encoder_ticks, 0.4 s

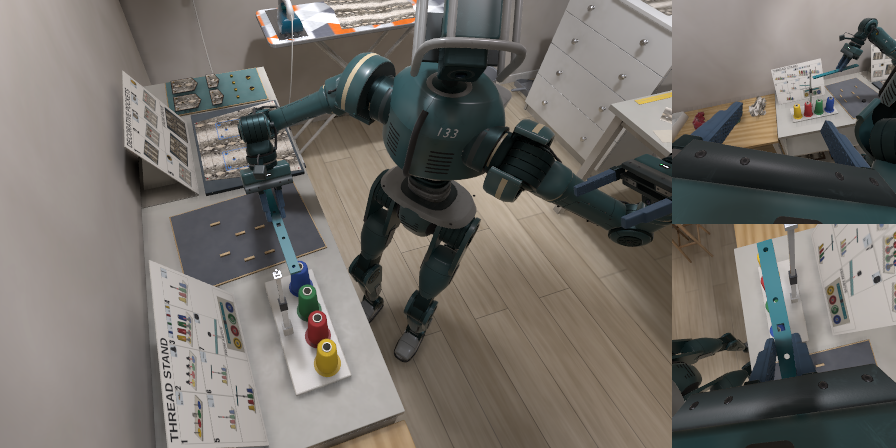R joints 46 47 -25 121 -100 99 -6, 430 -187 313, 24 42 -87, 87 -50 0, 23. L joints 138 127 -60 125 -40 94 -32, 172 385 550, 78 -54 -33, -63 -68 -38, 110. Torso joints 498. Base. Camera 830 314 1080, -48 -38 -79, -63 77 1
2567,2585,1767,3424,913,3178,1977,23,3623,3495,1368,3470,1597,3117,1683,110,498,0,0,2048

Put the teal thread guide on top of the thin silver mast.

2774,2435,1607,3272,863,3163,2047,0,3624,3497,1367,3470,1597,3117,1682,110,498,0,0,2048
